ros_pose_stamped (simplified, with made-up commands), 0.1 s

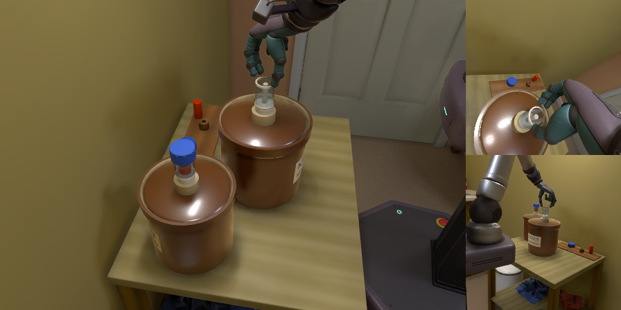R 528 250 303, 0 0 -100, 82 -58 0, 39, tips 15 20 124, 24 74 126, 6 73 125, -10 41 62, -22 40 56. Base. Camera 370 867 670, 25 -69 -68, -94 -34 0
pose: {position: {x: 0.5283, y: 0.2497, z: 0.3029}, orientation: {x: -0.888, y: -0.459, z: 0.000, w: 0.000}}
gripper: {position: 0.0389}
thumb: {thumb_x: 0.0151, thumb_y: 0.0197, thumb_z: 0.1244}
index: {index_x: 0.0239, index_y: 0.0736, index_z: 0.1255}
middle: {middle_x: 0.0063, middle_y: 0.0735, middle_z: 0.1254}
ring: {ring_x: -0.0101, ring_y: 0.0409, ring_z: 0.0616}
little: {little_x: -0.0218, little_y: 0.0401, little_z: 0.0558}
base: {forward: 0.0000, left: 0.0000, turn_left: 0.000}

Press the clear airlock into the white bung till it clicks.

pose: {position: {x: 0.5283, y: 0.2498, z: 0.3040}, orientation: {x: -0.888, y: -0.459, z: 0.002, w: 0.006}}
gripper: {position: 0.0331}
thumb: {thumb_x: 0.0151, thumb_y: 0.0227, thumb_z: 0.1243}
index: {index_x: 0.0239, index_y: 0.0696, index_z: 0.1255}
middle: {middle_x: 0.0063, middle_y: 0.0705, middle_z: 0.1254}
ring: {ring_x: -0.0101, ring_y: 0.0406, ring_z: 0.0663}
little: {little_x: -0.0209, little_y: 0.0392, little_z: 0.0595}
